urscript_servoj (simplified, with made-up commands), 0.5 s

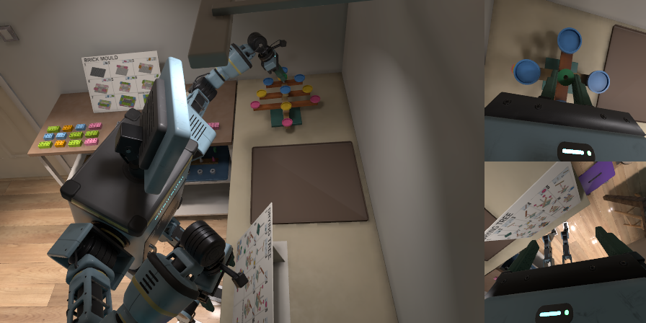R joints 143 43 -87 104 -63 105 -114, 431 -199 403, 0 0 -100, 0 -100 0, 110. L joints -29 64 88 73 -104 89 -25, 228 830 248, 45 17 -88, 35 -94 -1, 28. Torso joints 431. Base. Camera 727 -471 1274, -35 56 -75, 91 39 -12
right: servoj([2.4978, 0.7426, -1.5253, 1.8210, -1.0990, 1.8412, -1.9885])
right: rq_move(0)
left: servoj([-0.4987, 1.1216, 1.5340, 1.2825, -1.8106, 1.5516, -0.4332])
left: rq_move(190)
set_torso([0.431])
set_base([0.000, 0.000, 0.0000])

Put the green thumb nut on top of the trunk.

left: servoj([-0.4939, 1.1091, 1.5086, 1.2869, -1.8074, 1.5294, -0.4361])
left: rq_move(208)
